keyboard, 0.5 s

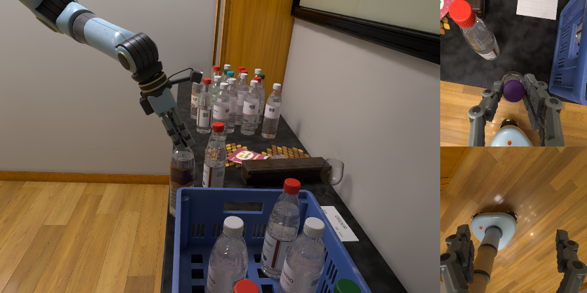R -497 283 2, 0 100 0, -64 0 -77, 104. L -57 346 712, 45 89 8, 23 -2 -97, 29. Camera 1382, 4 44 89, 100 -9 0

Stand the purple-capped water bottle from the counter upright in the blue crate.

L> r32 x28
